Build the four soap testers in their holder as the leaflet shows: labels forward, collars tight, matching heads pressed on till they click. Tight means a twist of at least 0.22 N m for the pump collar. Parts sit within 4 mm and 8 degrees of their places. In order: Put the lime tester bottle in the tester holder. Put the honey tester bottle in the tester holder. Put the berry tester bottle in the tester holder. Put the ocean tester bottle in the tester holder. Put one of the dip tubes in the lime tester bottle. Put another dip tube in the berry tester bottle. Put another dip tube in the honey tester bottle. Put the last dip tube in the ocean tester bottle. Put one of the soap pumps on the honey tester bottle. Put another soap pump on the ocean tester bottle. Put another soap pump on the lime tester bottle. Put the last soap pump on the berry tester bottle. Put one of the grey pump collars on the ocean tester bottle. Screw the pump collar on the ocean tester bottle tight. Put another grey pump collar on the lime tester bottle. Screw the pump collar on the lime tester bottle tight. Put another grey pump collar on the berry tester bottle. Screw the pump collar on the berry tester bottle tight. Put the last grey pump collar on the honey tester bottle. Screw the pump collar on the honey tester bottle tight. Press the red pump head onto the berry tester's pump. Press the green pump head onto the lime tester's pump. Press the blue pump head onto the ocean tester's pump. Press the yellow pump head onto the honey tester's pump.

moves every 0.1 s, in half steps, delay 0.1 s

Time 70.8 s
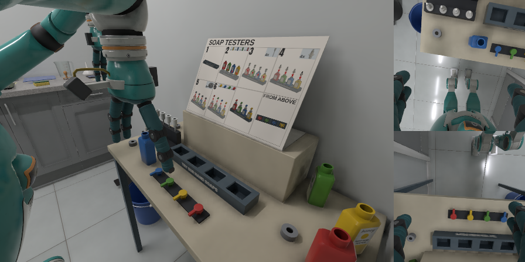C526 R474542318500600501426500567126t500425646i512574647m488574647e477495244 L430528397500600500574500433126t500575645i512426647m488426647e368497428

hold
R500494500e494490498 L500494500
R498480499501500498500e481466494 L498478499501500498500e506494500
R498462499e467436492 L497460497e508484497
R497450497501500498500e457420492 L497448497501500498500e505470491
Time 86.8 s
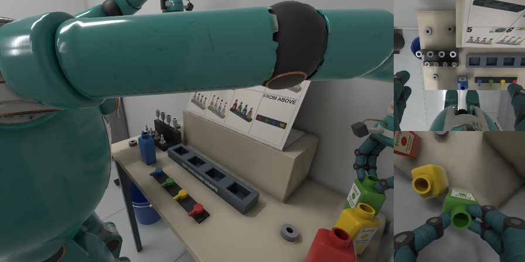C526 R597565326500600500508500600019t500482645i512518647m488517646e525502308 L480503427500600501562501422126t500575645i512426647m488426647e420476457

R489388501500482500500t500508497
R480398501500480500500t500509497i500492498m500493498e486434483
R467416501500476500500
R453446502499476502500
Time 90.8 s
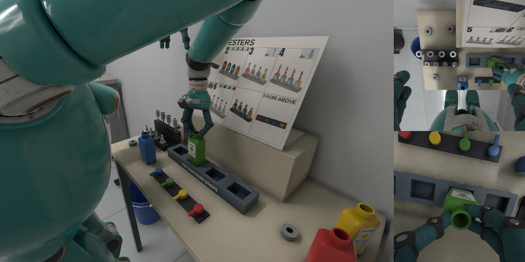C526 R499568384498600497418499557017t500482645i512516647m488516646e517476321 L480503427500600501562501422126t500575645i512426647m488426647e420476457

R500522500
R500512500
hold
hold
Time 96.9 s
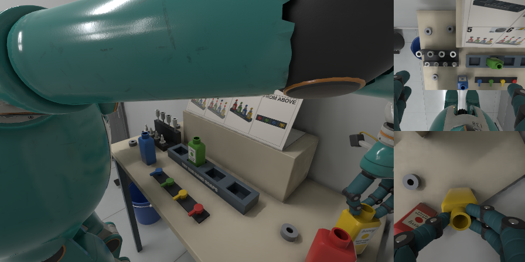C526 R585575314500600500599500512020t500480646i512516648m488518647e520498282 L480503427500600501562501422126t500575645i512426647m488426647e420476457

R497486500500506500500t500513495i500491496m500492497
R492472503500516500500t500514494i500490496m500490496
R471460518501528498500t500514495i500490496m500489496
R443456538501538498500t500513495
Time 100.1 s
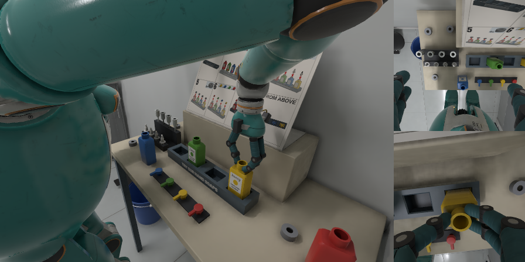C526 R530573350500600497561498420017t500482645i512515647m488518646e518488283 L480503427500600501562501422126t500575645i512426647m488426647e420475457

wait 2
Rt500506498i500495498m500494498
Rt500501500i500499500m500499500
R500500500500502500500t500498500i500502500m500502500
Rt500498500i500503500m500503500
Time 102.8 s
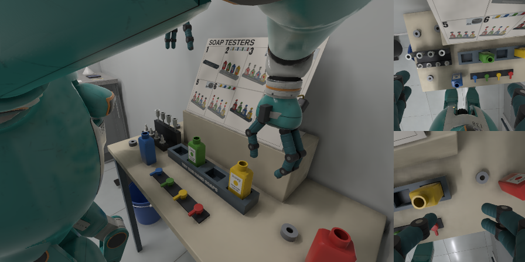C526 R537558328500600500549500413060t500461646i512538647m488538647e501485264 L486503413500600501550501413126t500575645i512426647m488426647e431475452

B492502460
B495502478
hold
hold
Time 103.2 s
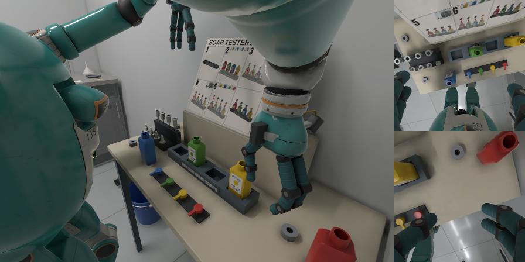C526 R530558309500600500538500407060t500461646i512538647m488538647e486485251 L489503401500600501539501408126t500575645i512426647m488426647e439475446

hold
hold
hold
hold
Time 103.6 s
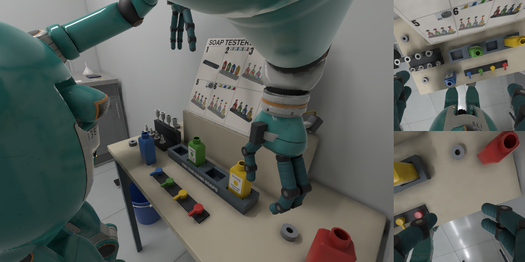C526 R530558310500600500538500407060t500461646i512538647m488538647e486485251 L489503401500600501539501408126t500575645i512426647m488426647e439475446

hold
hold
R507502498500520500500 L477506499t500496500i500504500m500504500e483488517
R514504496500546500500 L449514495t500488500i500512500m500512500e460474534
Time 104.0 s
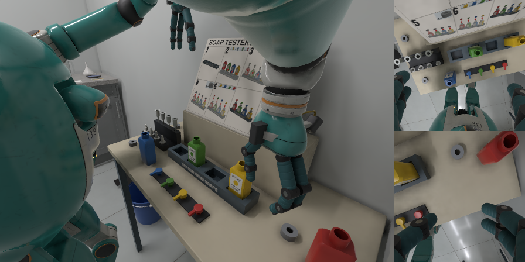C526 R530558310500600500538500407060t500461646i512538647m488538647e486485251 L489503401500600501539501408126t500575645i512426647m488426647e439475446

R519504493500572500500 L417524494t500488500i500512500m500512500e438462547
R526506491498592499500 L395530493t500490500i500511500m500511500e430470553
R529510491498600499500 L385536492t500493500i500511500m500511500e436490553
R531508492500604497500 L383538491t500494500i500511500m500511500e442498548
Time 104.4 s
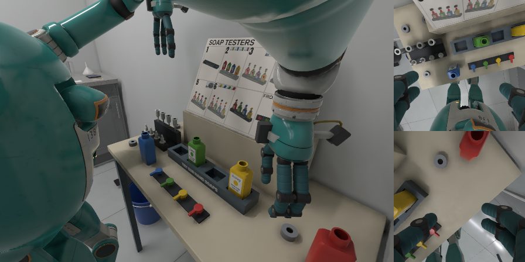C526 R534559309500600500488500401060t500461646i512538647m488538647e488486253 L473508400501600501539501408107t500563646i512439647m488439647e427469456

R531510492501606498500 L383540491t500494500i500511500m500511500
R530512489500606500500 L390540492t500494500i500511500m500511500
R532506491498606499500 L416530493499500502500t500493500i500511500m500511500
R532508491498604499500e510498519 L446526495t500492500i500511500m500511500
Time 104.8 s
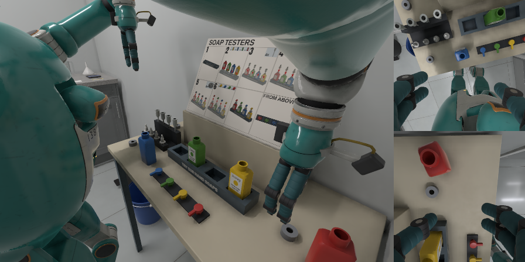C526 R541561307500600501420500440060t500461646i512538647m488538647e489487255 L447516398501600501539500408087t500556646i512451647m488451647e416469465

R536512489498604499500e510498522 L474516499t500491500i500505500m500505500
R543512487498606499500e513504525 Lt500491500i500504500m500504500
R544516486498606499500e516508524 L501502498t500491500
R543516487498606499500e516512524 Lt500501500i500503500m500503500
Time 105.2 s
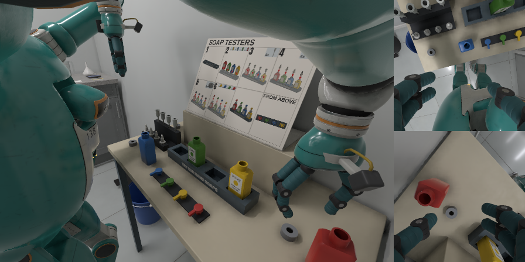C526 R548563305500600500400500505060t500461646i512538647m488538647e492487260 L440520398500600500539500408070t500547646i512460647m488460647e412469467

R539512489500606497500e514510523 Lt500492499i500510499m500510499
R535506490500604497500e510504525 Lt500499500i500501500m500501500
R528512492498604499500 Lt500489498i500506499m500506499
R525512493498604499500 Lt500499500i500496500m500496500
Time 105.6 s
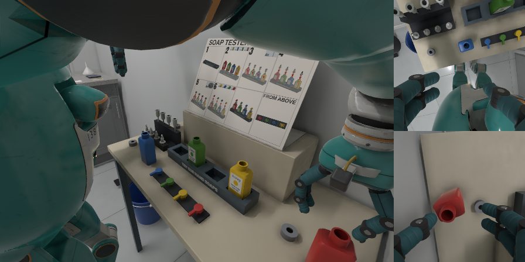C526 R558566302500600500443500582060t500461646i512538647m488538647e495489266 L440520398500600500539500408056t500540646i512466646m488466646e413469467

R518510494500594497500
R514506496500582497500
R507504498501564498500 Lt500502500
R504504498500550500500
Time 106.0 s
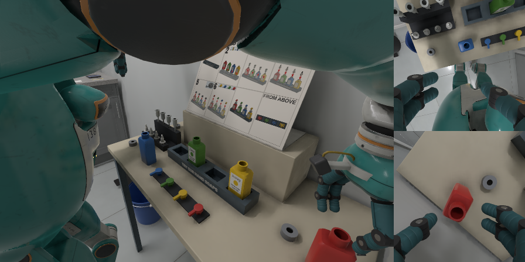C526 R562568301500600500511500599060t500461646i512538647m488538647e497490269 L440520398500600500539500408058t500538646i512463646m488463646e413469467

R501504498500542500500 Li500499500m500499500
R502502501500536500500
R500500500500530500500
R500500500500524500500
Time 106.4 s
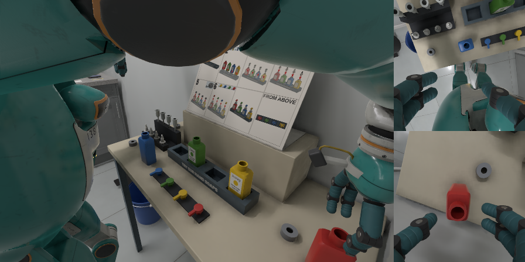C526 R563569300500600500543500590060t500461646i512538647m488538647e498491270 L440520398500600500539500408060t500539645i512462646m488462646e413469467

hold
R501502498498504499500
hold
R500500500
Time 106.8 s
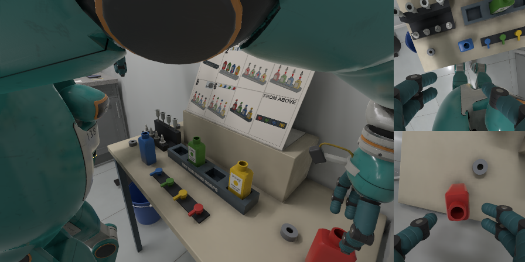C526 R563569300500600500553500585060t500461646i512538647m488538647e498491270 L440520398500600500539500408060t500539645i512462646m488462646e413469467

hold
R498504499502498501500
R498510496
R498514496
R501514498
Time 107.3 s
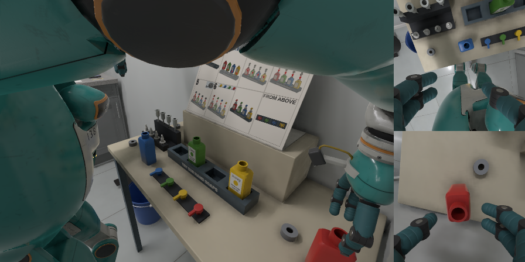C526 R563570300500600500553500585060t500461646i512538647m488538647e498491270 L440520398500600500539500408060t500539645i512462646m488462646e413469467

R500522500
R500532500
R500540500
R500542500
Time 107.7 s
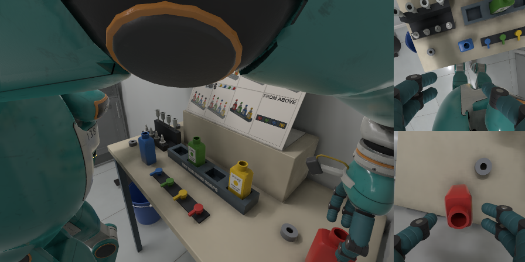C526 R563575300499600500553500585060t500461646i512538647m488538647e498494271 L440520398500600500539500408060t500539645i512462646m488462646e413469467

R498534499
R500524500
R500512500
hold
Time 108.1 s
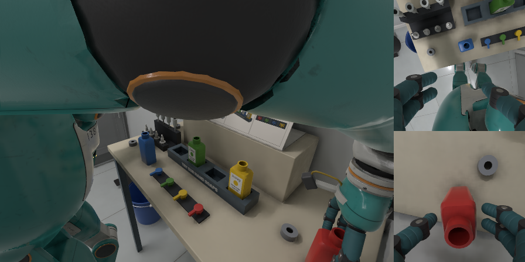C526 R563583300499600500553500585060t500461646i512538647m488538647e499497271 L440520398500600500539500408060t500539645i512462646m488462646e413469467

R500500500
hold
Rt500504500i500496500m500496500
Rt500505500i500495500m500495500
Rt500505500i500495500m500495500
Rt500505500i500495500m500495500
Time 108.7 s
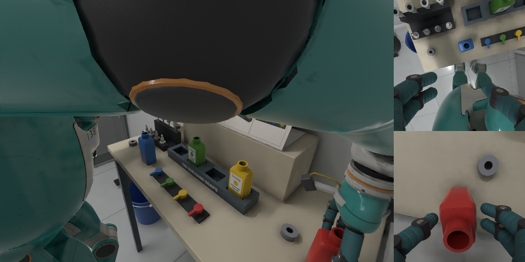C526 R563583300500600500553500585055t500464646i512535647m488535647e499498272 L440520398500600500539500408060t500539645i512462646m488462646e413469467

Rt500505500i500495500m500495500
Rt500505500i500495500m500495500
Rt500506500i500494500m500495500
Rt500506500i500494500m500495500
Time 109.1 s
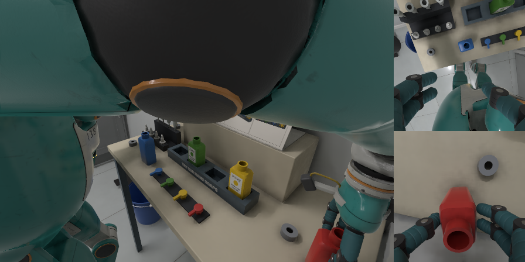C526 R563583300500600500553500585044t500469646i512530647m488530647e499498272 L440520398500600500539500408060t500539645i512462646m488462646e413469467

Rt500503500i500494500m500495500
Rt500504499i500497499m500497499
Rt500511497i500493498m500493498
Rt500517494i500489496m500489496
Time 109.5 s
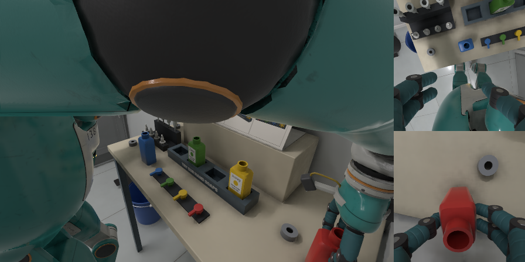C526 R563583300500600500553500585039t500471646i512527647m488527647e499498272 L440520398500600500539500408060t500539645i512462646m488462646e413469467

R499496502500496500500t500518494i500487496m500488496
R493478505500484500500t500518494i500486496m500487496e495478496
R482458511500468500500
R454452532500454500500
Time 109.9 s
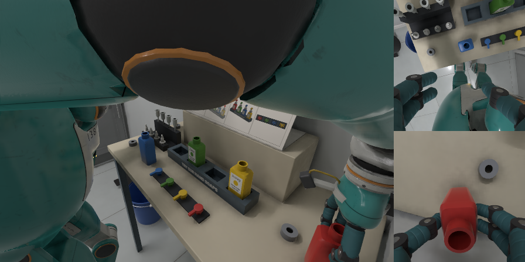C526 R562580301500600500545500589037t500473645i512527647m488527646e499496271 L440520398500600500539500408060t500539645i512462646m488462646e413469467

R423454552500444500500
R405462563500444500500
R398472568502448501500
R397480570500446503500
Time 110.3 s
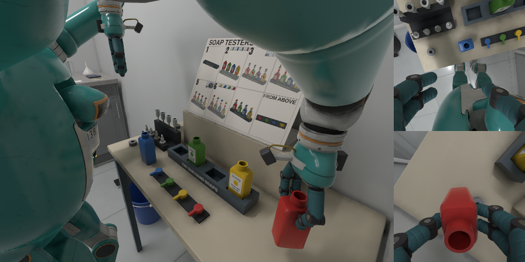C526 R544571312501600500506500600037t500473645i512527647m488527646e494486265 L440520398500600500539500408060t500539645i512462646m488462646e413469467

R399482571500444503500
R397482572502442501500e495474512
R396480571502442501500
R396480568499442502500
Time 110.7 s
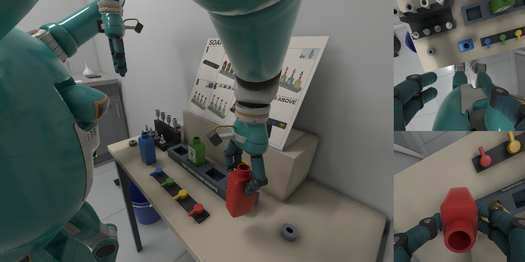C526 R522567328501600500463500593037t500473645i512527647m488527646e492480265 L440520398500600500539500408060t500539645i512462646m488462646e413469467

R397482570499442502500
R399482571500444503500
R400482572500442503500e510480562
R405480579502440501500e508478576
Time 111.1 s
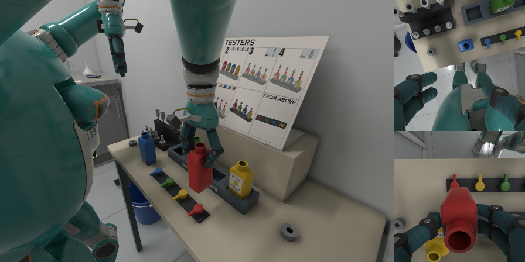C526 R499563343501600500427501569037t500473645i512527647m488527646e494476273 L440520398500600500539500408060t500539645i512462646m488462646e413469467

R415478588502438501500e508482592
R433478601500436503500
R453480612500434503500
R476478619502434501500
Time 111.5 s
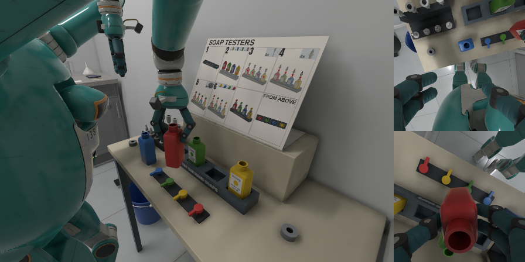C526 R483559360500600499405500532037t500473645i512527647m488527646e496472293 L440520398500600500539500408060t500539645i512462646m488462646e413470467

R493484621500436500500
R506496622500436500500
R511512618503432500500
R512546596503428500500
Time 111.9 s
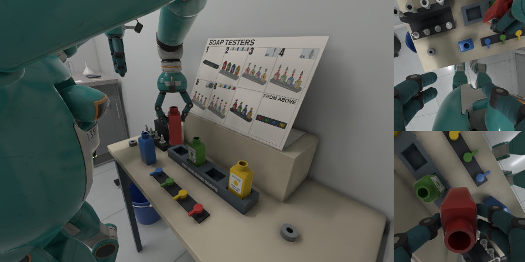C526 R481556390500600499403500477037t500473645i512527647m488527646e495476317 L440520398500600500539500408060t500539645i512462646m488462646e413469467

R510572567503430500500
R507572535501446498500
R502556513501464498500
R502532501501482498500
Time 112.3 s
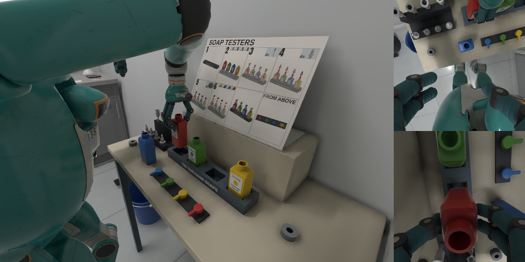C526 R482569403500600499423499436037t500473645i512527647m488527646e493490332 L440520398500600500539500408060t500539645i512462646m488462646e413469467

hold
hold
R500500500
R501500498
R505504497500504500500
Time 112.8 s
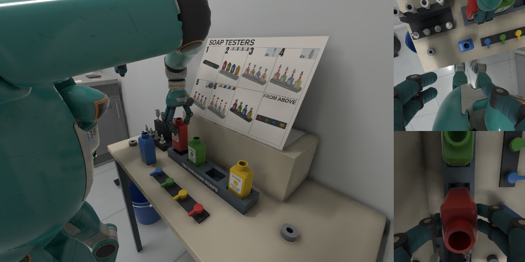C526 R482572403500600500426500432037t500473645i512527647m488527646e494492333 L440520398500600500539500408060t500539645i512462646m488462646e413469467

R509506492500508500500
R507510492e501498496
R501512498
R499518502
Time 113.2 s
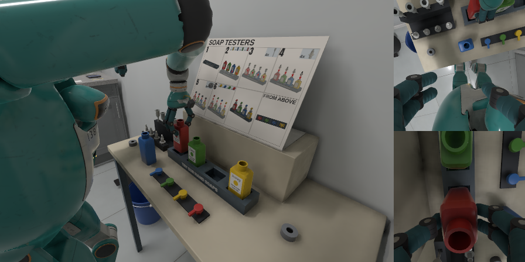C526 R484573402500600500424500435037t500473645i512527647m488527646e494492332 L440520398500600500539500408060t500539645i512462646m488462646e413469467

R500528500
R500532500
R500530500
R500520500
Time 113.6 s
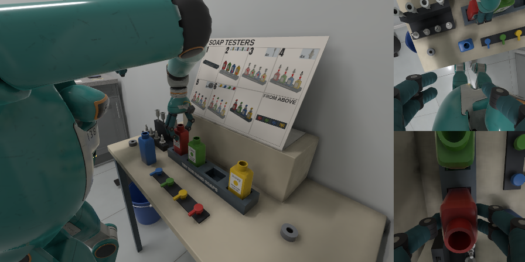C526 R484579402500600500424500435037t500473645i512527647m488527646e494495333 L440520398500600500539500408060t500539645i512462646m488462646e413469467

R500510500
R500504500
hold
hold
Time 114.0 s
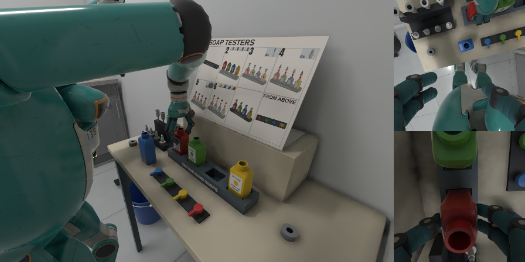C526 R484582402500600500424500435037t500473645i512527647m488527646e494497333 L440520398500600500539500408060t500539645i512462646m488462646e413469467

R500500500500502500500t500513496i500489497m500490498
Rt500504499i500496499m500497499
Rt500499500i500501500m500501500
R500500500500502500500t500498500i500502500m500502500
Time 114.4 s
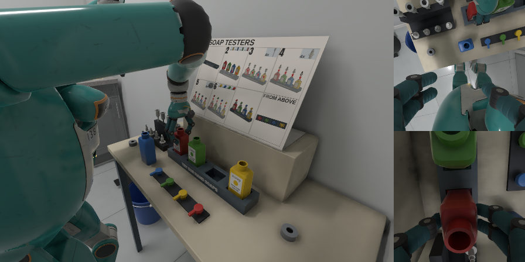C526 R484582402500600500423500436038t500472645i512527647m488527646e494497333 L440520398500600500539500408060t500539645i512462646m488462646e413469467

Rt500497500i500503500m500503500
R500496500t500496500i500504500m500504500
R500476500t500496500i500504500m500504500
R501452498502498501500m500502500
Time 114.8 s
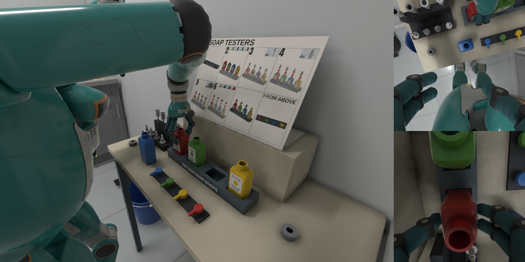C526 R484581402500600500423500436045t500469646i512530647m488531646e494497333 L440520398500600500539500408060t500539645i512462646m488462646e413469467

R501426490m500501500
R498410477500498500500
R498406456
R498412435
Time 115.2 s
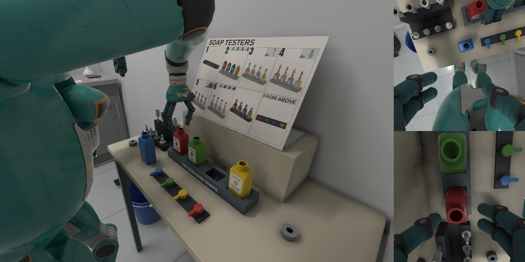C526 R483564399500600501424501435049t500467645i512532647m488532646e495488328 L440520398500600500539500408060t500539645i512462646m488462646e413469467

R498428414
R497444400 L502502501500502500500
R498454392e502462394 L512514508500514500500
R498458390e495466390 L525530514500528500500
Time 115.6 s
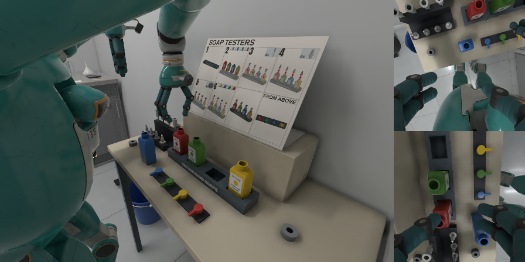C526 R483549379501600501424501435049t500467645i512532647m488532646e497477310 L440521398500600500537500407060t500539645i512462646m488462646e413470467

R496462388e489476387 L541548523500544500500
R496462388e483484385 L555564532500560500500
R498462390e475488380 L564574537500568500500
R498464390e465494382 L567578539500570497500
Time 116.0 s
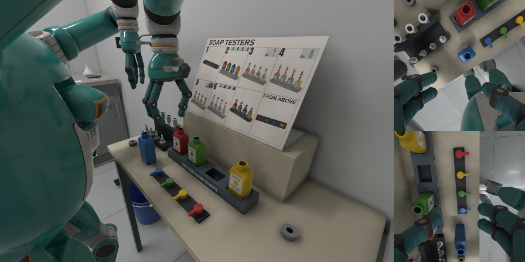C526 R482541357501600501424501435049t500467645i512532647m488532646e494471284 L449530403499600500507500400060t500539645i512462646m488462646e416479470

R497470391e457500385 L565578538500562497500
R497480397e451506394 L564578537501554498500
R497502424 L561576534501556498500
R498516456 L552568532500560497500
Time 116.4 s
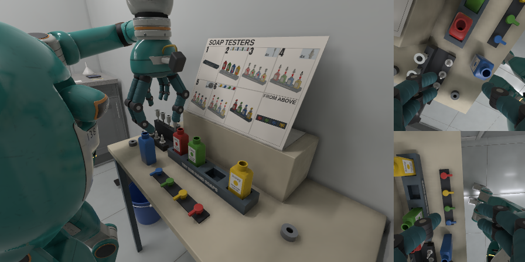C526 R481535332501600501424501435049t500467645i512532647m488532646e485471259 L465550412499600500456499410060t500539645i512462646m488462646e420493472

R500514482 L534548522500554497500
R501504496499500502500 L515526510501540498500e503508500
L506508502501520498500
hold
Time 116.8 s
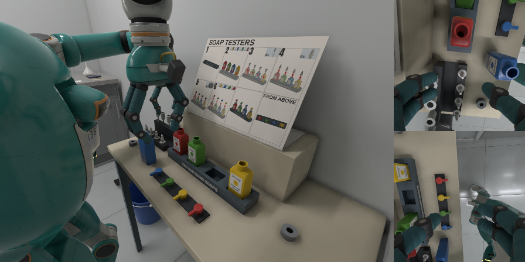C526 R481537328500600500424500435049t500467645i512532647m488532646e482473253 L471559416500600500428500431060t500539645i512462646m488462646e422500472

hold
L500500500500500500500
L497502497
L486506488
L471510475
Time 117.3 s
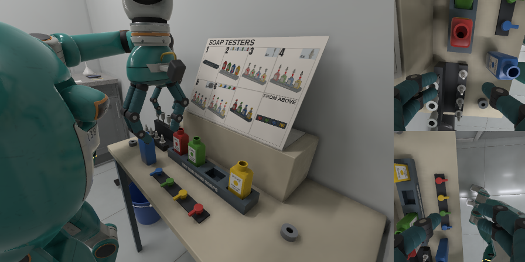C526 R481537328500600500424500435049t500467645i512532647m488532646e482473253 L471559416500600500427500432060t500539645i512462646m488462646e422500472

L455518458
L441524443
L436528439
L441528443
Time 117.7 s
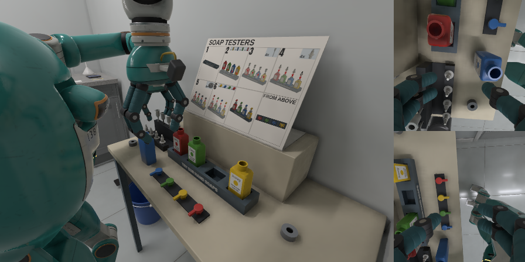C526 R481537328500600500424500435049t500467645i512532647m488532646e482473253 L461563407500600500427500432060t500539645i512462646m488462646e424502471

L453526457
L470522474
L486514488
hold
